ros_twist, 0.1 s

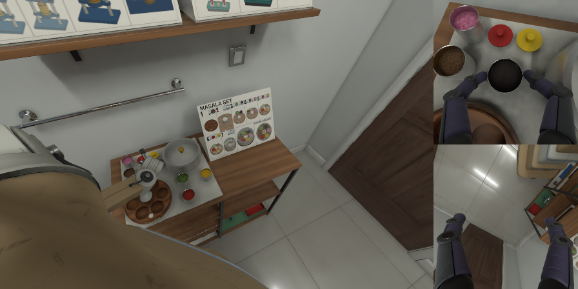R 302 -398 467, 0 0 -100, 0 100 0, 126, tips 0 -74 146, 0 74 147. L 286 578 43, 19 60 -78, 95 -31 0, 58, tips 0 37 146, 0 -37 147. Base. Head 33 49. Camera 78 43 758, 55 36 -76, 55 -84 0

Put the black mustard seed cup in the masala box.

right_twist: {linear: {x: 0.000, y: 0.000, z: 0.000}, angular: {x: 0.00, y: 0.00, z: 0.00}}
right_gripper: {position: 0.126}
right_thumb: {thumb_x: 0.000, thumb_y: 0.000, thumb_z: 0.000}
right_index: {index_x: 0.000, index_y: 0.000, index_z: 0.000}
left_twist: {linear: {x: 0.000, y: 0.000, z: 0.000}, angular: {x: 0.00, y: 0.00, z: 0.00}}
left_gripper: {position: 0.049}
left_thumb: {thumb_x: 0.000, thumb_y: -0.011, thumb_z: 0.000}
left_index: {index_x: 0.000, index_y: 0.012, index_z: 0.000}
cmd_vel: {linear: {x: 0.000, y: 0.000}, angular: {z: 0.00}}
head: {pan: 0.00, tilt: 0.00}
